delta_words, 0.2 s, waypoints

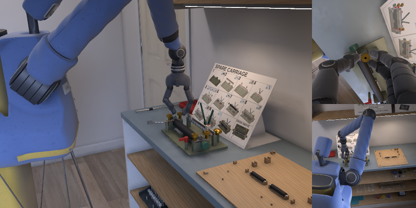R 80 500 1481, 0 100 1, 99 0 -13, 22, tips 0 -23 176, 15 22 178, -15 22 178. Base. Camera 597, -1 30 95, 100 5 0

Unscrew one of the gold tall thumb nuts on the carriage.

R right 2 up 2 cw 25 open 1t500500500i500500500m500499500
